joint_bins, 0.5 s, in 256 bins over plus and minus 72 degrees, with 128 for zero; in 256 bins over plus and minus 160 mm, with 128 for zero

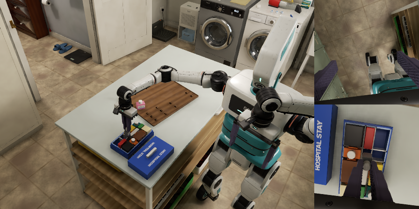R joints 70 67 -64 75 -99 95 -5, 483 -511 141, 1 0 -100, 19 -98 0, 15. L joints 154 22 -126 79 -34 100 -138, 412 156 483, 0 0 -100, 0 -100 0, 128. Torso joints 390. Base. Camera 1081 378 1259, -51 -55 -66, -74 67 1

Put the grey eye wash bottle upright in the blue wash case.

126 127 127 127 128 127 128 0 128 128 128 128 128 128 128 255 128 128 128 128
